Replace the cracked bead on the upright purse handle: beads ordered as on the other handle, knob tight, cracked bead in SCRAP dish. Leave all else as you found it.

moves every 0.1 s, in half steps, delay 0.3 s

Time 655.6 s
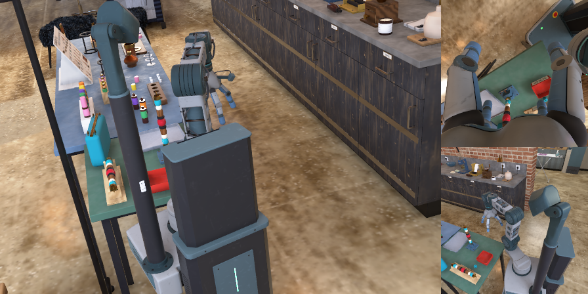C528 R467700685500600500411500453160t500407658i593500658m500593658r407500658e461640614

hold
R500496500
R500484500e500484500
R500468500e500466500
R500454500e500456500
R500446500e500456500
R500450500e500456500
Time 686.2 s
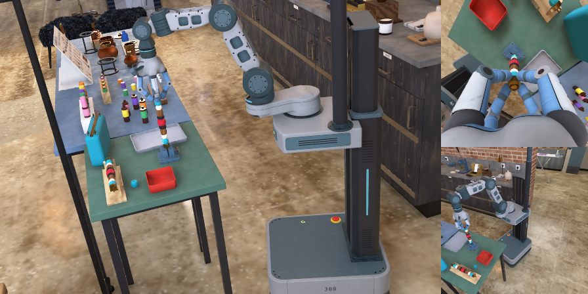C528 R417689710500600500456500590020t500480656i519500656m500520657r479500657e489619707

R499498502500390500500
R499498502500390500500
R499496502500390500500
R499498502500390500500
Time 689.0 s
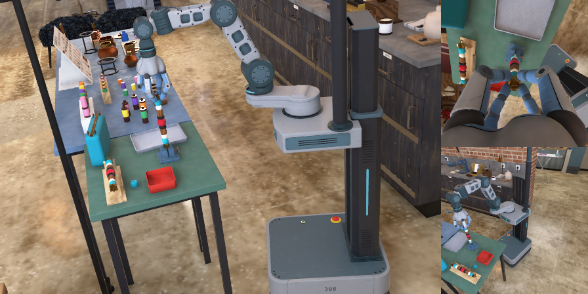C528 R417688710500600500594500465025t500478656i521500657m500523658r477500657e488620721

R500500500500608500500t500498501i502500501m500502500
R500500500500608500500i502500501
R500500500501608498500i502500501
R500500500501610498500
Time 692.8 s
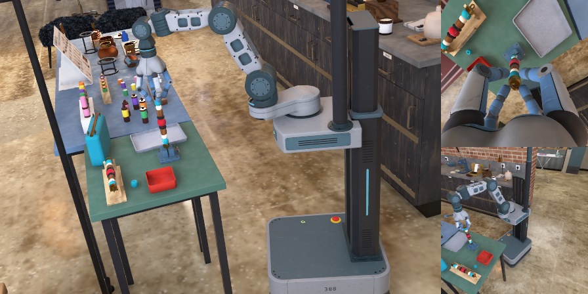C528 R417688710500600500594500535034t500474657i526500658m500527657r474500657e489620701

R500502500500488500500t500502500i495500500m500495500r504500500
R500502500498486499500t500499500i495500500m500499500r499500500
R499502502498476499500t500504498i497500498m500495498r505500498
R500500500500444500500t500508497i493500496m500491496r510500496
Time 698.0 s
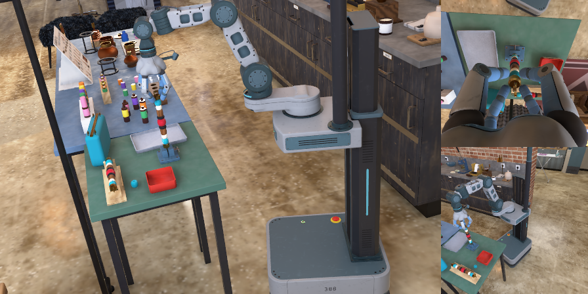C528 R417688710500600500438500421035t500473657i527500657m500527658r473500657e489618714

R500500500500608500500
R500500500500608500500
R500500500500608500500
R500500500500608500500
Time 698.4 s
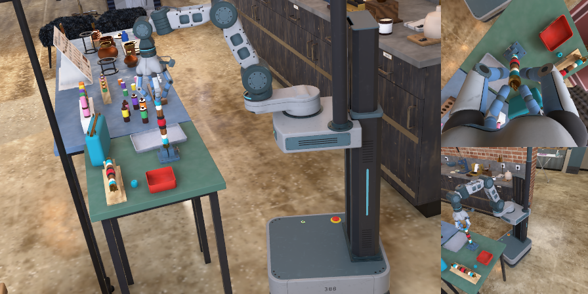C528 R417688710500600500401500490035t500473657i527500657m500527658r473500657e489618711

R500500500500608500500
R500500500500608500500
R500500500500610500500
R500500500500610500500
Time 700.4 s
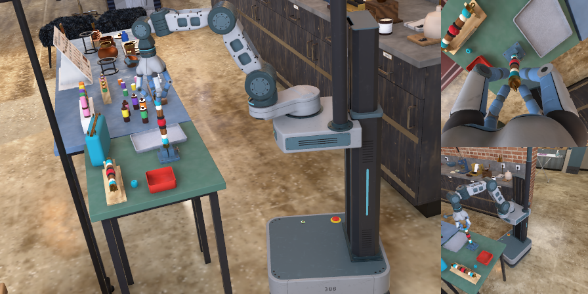C528 R417688710500600500593500538031t500475658i525500657m500525658r475500657e489620701

R500500500500476500500m500503501r498500502
R500500500500444500500i500500499m500499499r500500499
R500500503500412500500t500503498i495500497m500493496r506500497
R502500501500394500500t500506496i491500495m500488495r511500495
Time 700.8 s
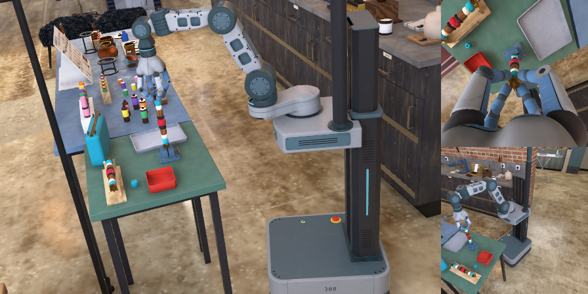C528 R417688710500600500587500549024t500479658i522500657m500522658r479500657e489620701

R500500500500390500500t500507496i490500496m500489495r511500495
R500498500500390500500m500491496
R500498500500390500500i492500497r509500496
R500498500500390500500
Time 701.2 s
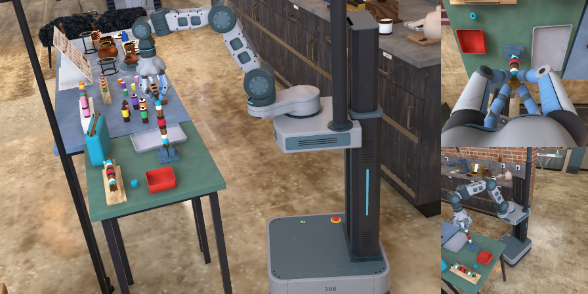C528 R417688710500600500541500591021t500480657i520500656m500520656r480500656e489620703

R500498500500390500500
R499498502498390499500
R499498502498390499500
R500498500500390500500
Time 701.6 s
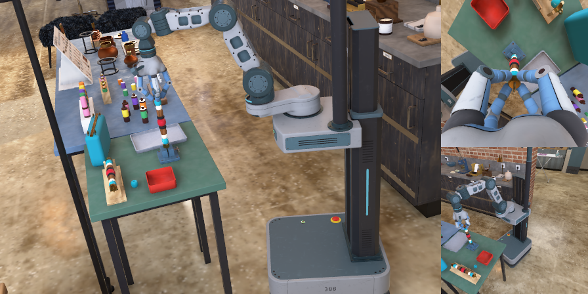C528 R417688710500600501462499593021t500480656i520500656m500520656r480500656e489619706

R500498500500390500500e503500510
R499498502500390500500
R499498502498390499500
R499498502500390500500
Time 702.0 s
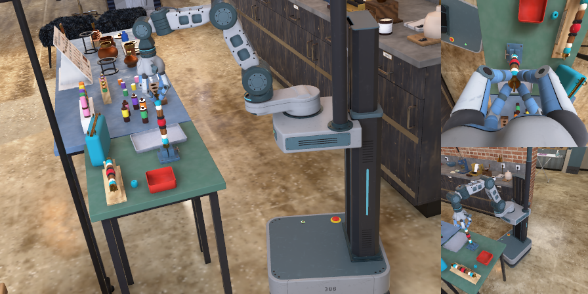C528 R417688710500600500404500527020t500480656i520500656m500520656r480500656e489619709

R499498502500390500500
R500498500500390500500
R499498502500390500500
R499498502500390500500t500505498i492499496r509499496
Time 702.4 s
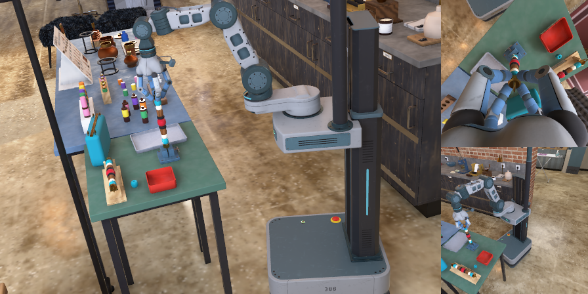C528 R417688710500600500414500448020t500480656i520500656m500520656r480500656e489619713

R499498502500390500500
R499498502500390500500i491499496r509499496
R500498500500390500500
R500496500500390500500i491499496r509499496
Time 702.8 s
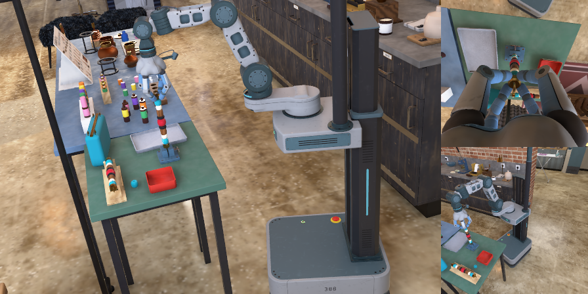C528 R417688710500600500479500402021t500480656i520500656m500520656r480500656e489619716

R499496502500390500500i491499496r509499496
R499494502499390502500i491499496r509499496
R499494502499390502500i491499496r509499496
R500494500500390500500i491498496r509498496
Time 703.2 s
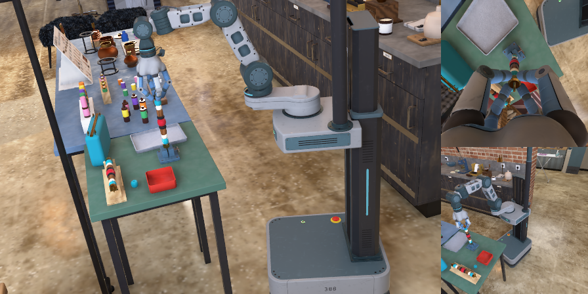C528 R417688710500600500547500412021t500480656i520500656m500520656r480500656e489619719

R500494500500398500500i491498496r509498496
R500494500500436500500i491498496r509498496
R500494500499476502500i491498496r509498496
Ri491498496r510498495
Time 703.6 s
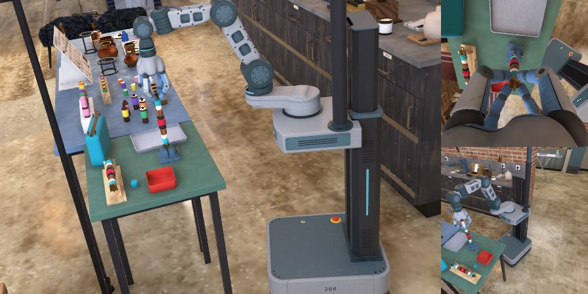C528 R417688710501600500598499481021t500480656i520500656m500520656r480500656e488620722

Ri491498495r510498495
Ri491498495r510498495
R500496500500504500500t500502499i495499498m500495498r505499498
R500496500500512500500t500499500i500500501m500499500r499500500
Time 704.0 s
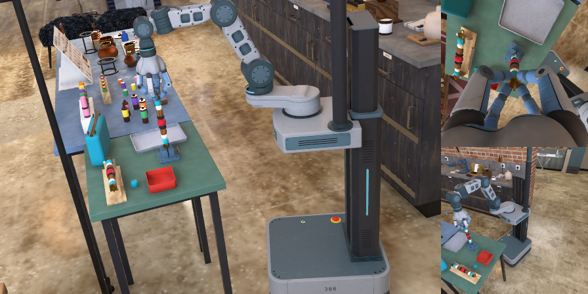C528 R417688710500600500600500492021t500480656i520500656m500520656r480500656e488620723

R500498500500524500500t500498500i502500500m500502500r498500500
R500500500500536500500t500496500i504500500m500504500r496500500
R500502500500556500500
R500502500500582500500
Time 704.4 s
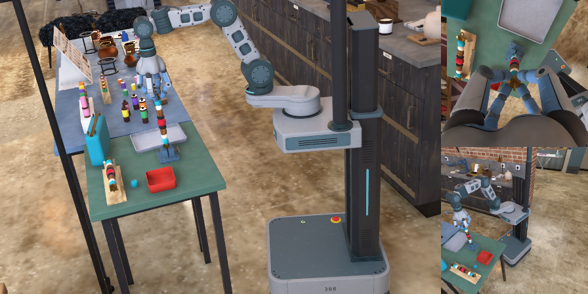C528 R417687710500600500599500486023t500479657i521500657m500521657r479500657e488620723

R500500500501600498500t500498500i502500500m500502500r498500500
R500500500501606498500i502500500
R500500500500606500500t500498501i502500501m500502501r498500501
R502500501500606500500i502500501
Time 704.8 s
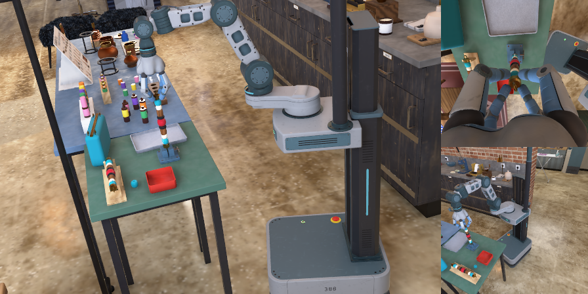C528 R417688710500600500581500441029t500476657i524500656m500524657r476500657e489619721

R502500501500606500500
R500500500500606500500m500501500r499500500
R500500500500604500500
R500500500500604500500
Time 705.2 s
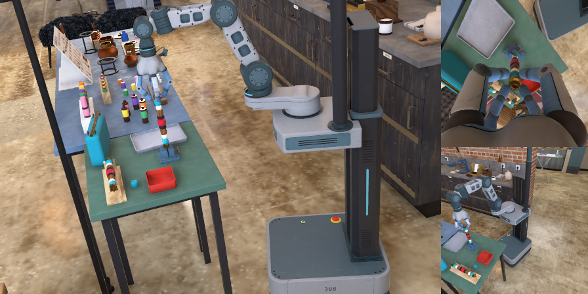C528 R417688710500600500516500401034t500474657i526500657m500526657r474500657e489619719

R500500500500606500500
R500500500500606500500
R500500500500606500500
R500500500500606500500
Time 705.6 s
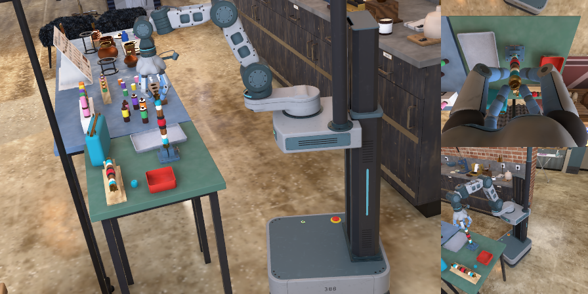C528 R417688710500600500442500418034t500473658i526500657m500527657r473500657e489619716

R500500500500604500500e499500479
R500498500500604500500
R501498498500606500500
R500500500500606500500
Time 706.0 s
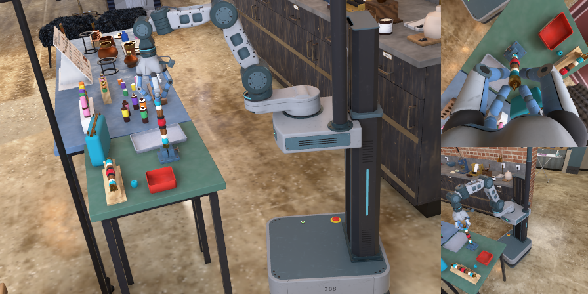C528 R417688710500600500401500483034t500473658i526500657m500527657r473500657e489618712

R500500500500606500500
R500500500500604500500
R500500500500604500500
R500500500500606500500
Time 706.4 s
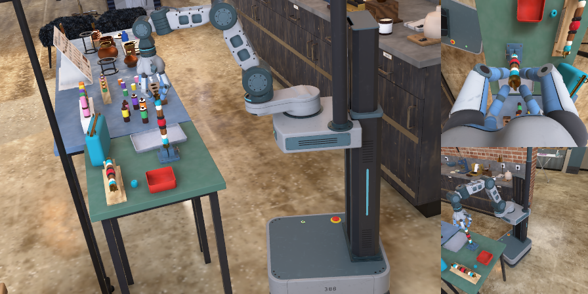C528 R417688710500600500424500565034t500473658i526500657m500527657r473500657e489619708

R500500500500606500500
R500500500500606500500
R500500500500606500500
R500500500502604501500
